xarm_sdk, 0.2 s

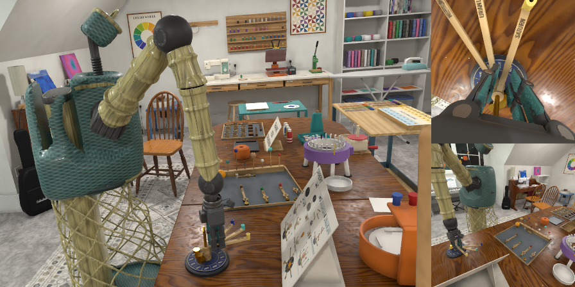R 373 -613 837, 0 0 -100, 1 -100 0, 26. Base. Camera 132 -1646 1560, 24 92 -32, 96 -27 -8
arm.set_servo_cartesian([373.2, -612.6, 836.8, -180.0, -0.3, 0.7])
arm.set_gripper_position(194)
base.move(0.0, 0.0, 0.0)

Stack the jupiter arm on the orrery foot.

arm.set_servo_cartesian([375.2, -609.9, 852.9, -179.9, -0.3, 1.2])
arm.set_gripper_position(292)
base.move(0.0, 0.1, 0.0)
